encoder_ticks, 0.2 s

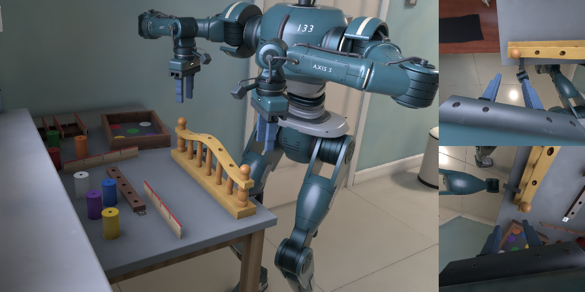R joints 83 69 -76 140 94 -96 149, 295 -234 190, 0 1 -100, 98 20 0, 44. L joints 88 41 -82 109 92 -97 -147, 424 150 196, -2 0 -100, -58 -82 2, 44. Torso joints 358. Base. Camera 1214 630 586, -72 -56 -41, -63 77 5
2990,2831,1185,3641,3118,951,3748,44,3051,2518,1115,3288,3095,944,370,44,358,0,0,2048

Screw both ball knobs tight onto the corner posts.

done
